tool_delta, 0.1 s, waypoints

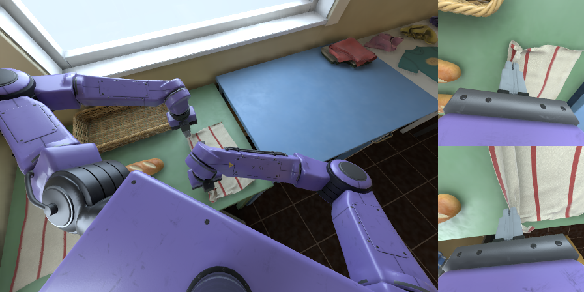R -49 576 151, -7 100 -3, 94 8 35, 2. L -131 562 361, 0 100 0, 94 0 34, 2. Base. Head 26 62. Camera 1425, 0 88 47, 100 0 0

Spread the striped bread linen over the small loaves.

R501475511503500500503 L499468509500500500501 B500500500 E499499
